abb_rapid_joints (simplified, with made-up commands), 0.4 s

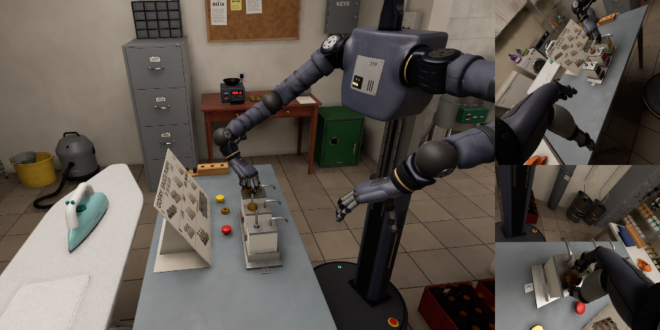R joints 43 25 -53 65 -95 84 86, 500 -136 151, 0 0 -100, -47 88 0, 28, tips 15 25 124, 24 68 126, 7 68 125, -10 41 66, -21 39 59. L joints 74 91 -91 109 114 -46 -51, 419 381 327, 0 0 -100, -57 82 0, 96, tips 15 12 123, 21 -106 124, 4 -106 125, -13 -107 122, -28 -104 102. Torso joints 935. Base. Camera 934 838 807, -36 -81 -46, -91 41 -2
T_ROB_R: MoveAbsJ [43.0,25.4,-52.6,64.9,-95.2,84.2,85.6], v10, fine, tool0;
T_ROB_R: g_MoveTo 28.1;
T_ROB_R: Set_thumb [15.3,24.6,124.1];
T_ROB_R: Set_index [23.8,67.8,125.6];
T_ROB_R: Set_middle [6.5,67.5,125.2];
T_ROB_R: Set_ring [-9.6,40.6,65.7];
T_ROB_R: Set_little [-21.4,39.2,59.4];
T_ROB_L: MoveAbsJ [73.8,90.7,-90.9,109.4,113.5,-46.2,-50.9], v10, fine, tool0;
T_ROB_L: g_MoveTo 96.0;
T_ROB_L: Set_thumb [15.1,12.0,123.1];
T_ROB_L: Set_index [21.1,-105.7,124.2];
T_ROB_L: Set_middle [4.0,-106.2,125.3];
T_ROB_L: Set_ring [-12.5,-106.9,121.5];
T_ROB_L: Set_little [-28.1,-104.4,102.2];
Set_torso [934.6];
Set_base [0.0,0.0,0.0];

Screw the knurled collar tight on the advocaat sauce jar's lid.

T_ROB_R: MoveAbsJ [39.7,28.2,-50.5,70.1,-96.1,78.4,95.3], v60, fine, tool0;
T_ROB_R: g_MoveTo 12.1;
T_ROB_R: Set_thumb [16.3,40.3,119.4];
T_ROB_R: Set_index [22.8,57.6,123.5];
T_ROB_R: Set_middle [5.6,60.4,123.1];
T_ROB_R: Set_ring [-9.6,40.6,61.1];
T_ROB_R: Set_little [-20.3,40.2,55.0];
T_ROB_L: MoveAbsJ [73.8,90.8,-90.9,109.5,113.4,-46.2,-50.8], v10, fine, tool0;
Set_base [-0.1,0.0,0.0];
